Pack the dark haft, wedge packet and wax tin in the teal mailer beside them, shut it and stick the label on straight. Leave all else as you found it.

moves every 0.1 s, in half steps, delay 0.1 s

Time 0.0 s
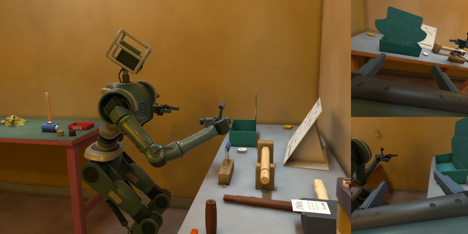C512 R543587640493507600600501507110e478609575 L498595762590508458458497409110e404627736

hold
R500496500 L500496500
R500484500e500484500 L500484500e500484500
R500468500e500466500 L500468500e499466498
R500454500e500454500 L500454500e500456500
R500446500e502452499 L500446500e498454507
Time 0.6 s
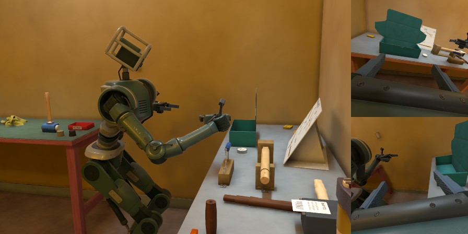C512 R543582640493507600600501507110e478606575 L498590762590507458458497409110e404624737

R500448500e502454499 L500446500e498454507
R500454500e500456500 L500454500e499458503
R500460500e500458500 L500460500e501458497
R500458500e500458500 L500460500e501458497
R500460500e500460500 L500462500e499458498
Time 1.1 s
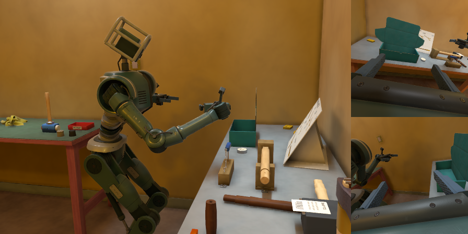C512 R543569640493507600600501507110e478593575 L498577762590508458458497409110e404612738

R500460500e500460500 L500460500e499458498
R500470500e496462501 L500468500e501460491
R500484500e496476501 L500484500e503474491
hold
hold
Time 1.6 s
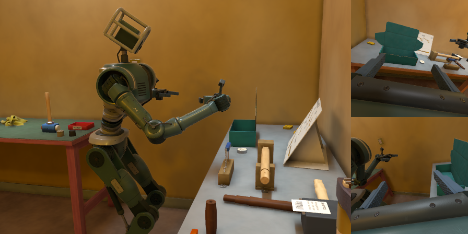C512 R543561640493507600600501507110e478584575 L498569762590508458458497409110e404602736

hold
hold
hold
B503498497
B511492490
B521484481
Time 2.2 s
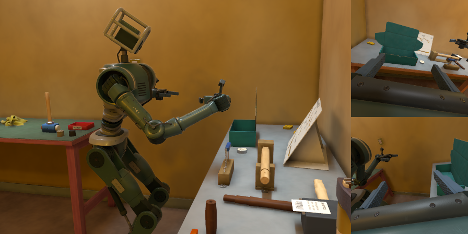C512 R543561640493507600600501507110e478584575 L498569762590507458458497409110e405602736

B531477472
B538472465
B543467460
B546464457
B546464456
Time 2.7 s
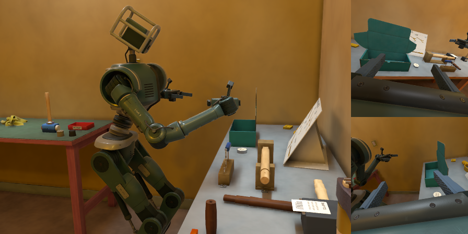C512 R553561612504507600600501496110e480584555 L521569738585507448448497415110e425602723

B546465457
B541469462
B535473467
B528478473
B520485481
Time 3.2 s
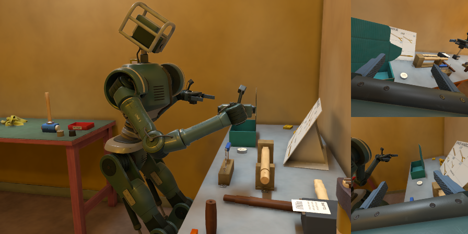C512 R561561572519507598598501481110e481584526 L548569702576508436436497423110e451602701

B510493491
hold
hold
hold
hold
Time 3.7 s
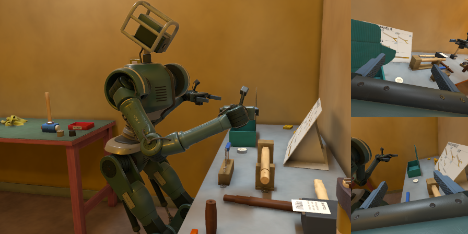C512 R561561563522507597597501478110e480584519 L553569693574507433433497425110e456602695

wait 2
R500498500
R503494501501502497500
R507484502505504494500e499496496
R512476505508506491500e498494492
R514466504512508490500e497492490
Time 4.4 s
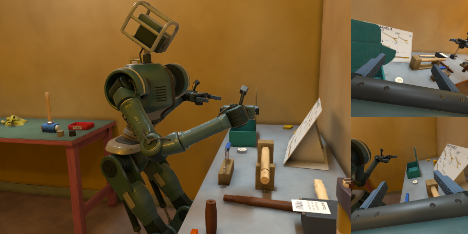C512 R562560563524505597597500476110e480583519 L553569693574508433433497425110e456602695

R518458503513510488500e495490491
R521450502516514484500e494488489
R526444502521518485500e494486487
R529440497523520486500e491486484
R531438492523524486500e493482483
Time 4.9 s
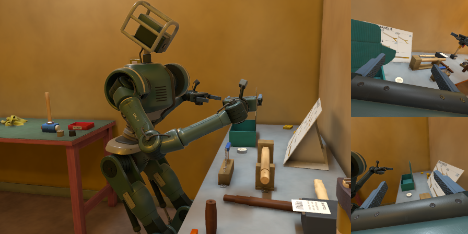C512 R567548564534489593593493465110e479580516 L553569693574508433433497425110e456602695

R535440485524528488500e490482482
R538442480525532492500e488480483
R542452472524534497500e488480481
R543462463523536501500e488478481
R547476456523540507500e483478480
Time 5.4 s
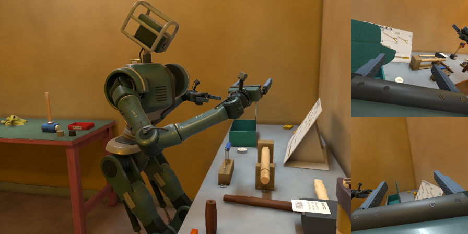C512 R577533560555467577580495440110e476575512 L553569693574508433433497425110e456602695

R547492450521544514500e483474480
R547514443517546522500e481476481
R543534438513546529500e482476483
R537556438509544535500
R528574437507544542500e480476483
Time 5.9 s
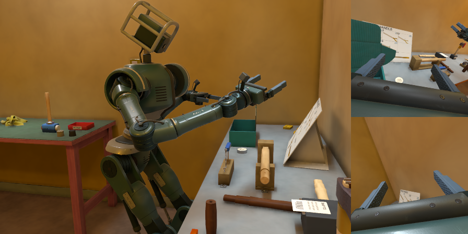C512 R589534546585468543549518415110e472569507 L553569693574508433433497425110e456602695

R516592438502542547500e480476483
R502608441498538553500e480472483
R485614446496534554500e479476486
R470618451495530556500e479478488
R455622457491526559500e482480489
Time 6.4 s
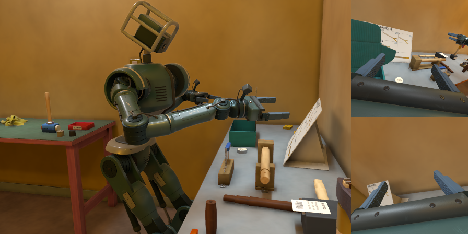C512 R592559530599509508505530405110e466563503 L553569693574508433433497425110e456602695

R444616463491522557500e484480490
R434608470490516555500e482482491
R429594474491512553500e483484493
R429582480495510550500
R430572484495508545500
